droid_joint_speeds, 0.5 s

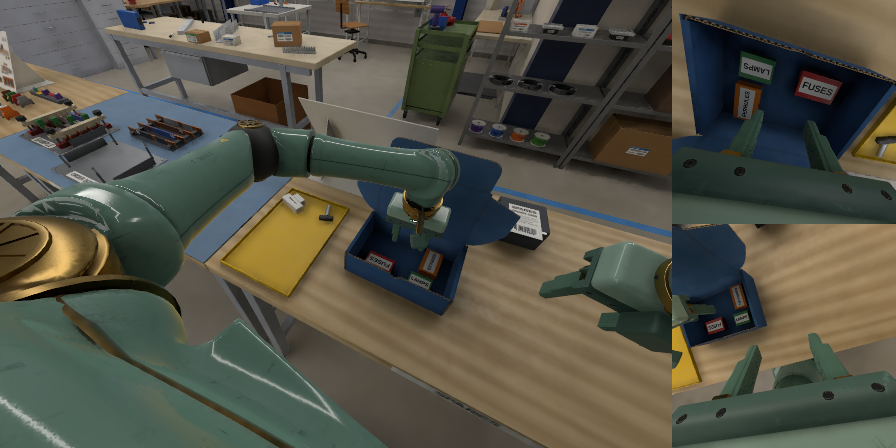R joints 108 43 -94 131 108 -94 -63, 407 -117 1120, 34 14 -93, 5 -99 -13, 60. L joints 80 30 -87 94 101 -101 106, 506 128 969, 14 2 -99, -16 99 0, 51. Torso joints 388. Base. Head 36 48. Camera 113 47 1424, 54 40 -74, 59 -81 0

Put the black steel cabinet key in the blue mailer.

[0.00, 0.00, 0.00, 0.00, 0.00, 0.00, 0.00, 0.46, -0.06, 0.90, 0.06, 0.58, 0.00, 0.10, -0.14, 0.58, 0.000, 0.000, 0.000, 0.000, 0.00, 0.00]
